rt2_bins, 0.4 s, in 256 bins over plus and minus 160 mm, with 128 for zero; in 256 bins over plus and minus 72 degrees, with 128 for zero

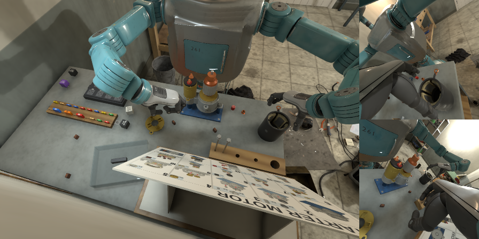R 558 -50 193, 0 1 -100, -40 92 0, 19, tips 17 23 107, 17 70 108, 6 44 74. L 436 328 141, 0 0 -100, 78 63 0, 96, tips 16 12 123, 24 -106 124, 6 -106 125. Base. Camera 847 83 668, -49 -16 -85, -26 97 -4

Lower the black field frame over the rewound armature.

0 128 128 128 128 128 128 204 128 128 128 128 128 128 128 128 128 128 128 102 128 128 128 0 127 127 128 128 130 128 128 130 128 128 128 128
